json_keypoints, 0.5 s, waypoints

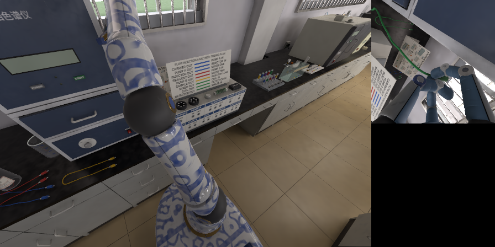R 666 34 580, 74 4 -67, 67 3 74, 13, tips 0 29 103, 8 0 127, -8 0 128. Base. Head -30 47. Camera 9 111 748, 59 -34 -73, -50 -87 0
{"arm": {"points": [576.7, 29.3, 660.3, 654.5, 32.9, 567.5, 676.8, 34.1, 592.2], "thumb": [0.0, 28.5, 102.8], "index": [7.7, -0.3, 127.5], "middle": [-7.6, -0.3, 127.6]}, "base": [0.0, 0.0, 0.000], "head": [-0.525, 0.821]}

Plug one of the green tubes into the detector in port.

{"arm": {"points": [576.6, 29.3, 660.4, 654.4, 32.9, 567.5, 676.8, 34.1, 592.3], "index": [-7.4, -0.8, 116.0], "middle": [7.5, -0.8, 116.0]}, "base": [-0.1, 0.3, 0.000], "head": [-0.526, 0.821]}
